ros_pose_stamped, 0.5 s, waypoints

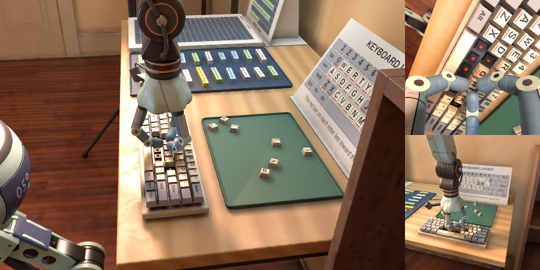R 322 -1 38, 0 0 -100, 99 10 0, 12, tips 0 -14 133, 12 7 133, -12 7 133. Base. Camera 325 -637 480, 8 83 -55, 100 -9 1
pose: {position: {x: 0.3220, y: -0.0007, z: 0.0382}, orientation: {x: 0.670, y: 0.742, z: -0.001, w: 0.002}}
gripper: {position: 0.0118}
thumb: {thumb_x: 0.0000, thumb_y: -0.0136, thumb_z: 0.1328}
index: {index_x: 0.0125, index_y: 0.0072, index_z: 0.1326}
middle: {middle_x: -0.0119, middle_y: 0.0067, middle_z: 0.1332}
base: {forward: 0.0000, left: 0.0000, turn_left: 0.000}

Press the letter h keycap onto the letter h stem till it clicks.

pose: {position: {x: 0.3229, y: -0.0001, z: 0.0320}, orientation: {x: 0.670, y: 0.742, z: -0.001, w: 0.002}}
gripper: {position: 0.0001}
thumb: {thumb_x: 0.0000, thumb_y: -0.0047, thumb_z: 0.1328}
index: {index_x: 0.0051, index_y: 0.0024, index_z: 0.1327}
middle: {middle_x: -0.0041, middle_y: 0.0021, middle_z: 0.1322}
base: {forward: 0.0000, left: 0.0005, turn_left: 0.000}
